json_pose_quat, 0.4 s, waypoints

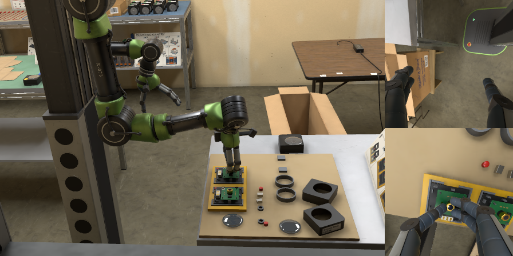R 422 -148 988, 1 0 -100, 30 -95 0, 5, tips 0 -12 144, 12 11 145, -12 10 145. L 137 220 1031, 34 0 -94, -94 0 -34, 126, tips 0 75 145, 12 -74 147, -12 -74 147. Base. Camera 489 -1396 1762, -13 88 -45, 99 11 -6
{"right": {"position": [0.422, -0.148, 0.988], "rotation": [0.001, -0.988, -0.154, -0.006], "gripper": 0.005, "thumb": [0.000, -0.012, 0.144], "index": [0.012, 0.011, 0.145], "middle": [-0.012, 0.010, 0.145]}, "left": {"position": [0.137, 0.220, 1.031], "rotation": [0.120, -0.696, 0.697, -0.122], "gripper": 0.126, "thumb": [0.000, 0.075, 0.145], "index": [0.012, -0.074, 0.147], "middle": [-0.012, -0.074, 0.147]}, "base": [0.000, 0.000, 0.000]}

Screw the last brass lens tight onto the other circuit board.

{"right": {"position": [0.423, -0.148, 0.988], "rotation": [0.002, -0.978, 0.209, 0.001], "gripper": 0.000, "thumb": [0.000, -0.006, 0.141], "index": [0.012, 0.007, 0.144], "middle": [-0.012, 0.007, 0.144]}, "left": {"rotation": [0.120, -0.696, 0.697, -0.123]}}
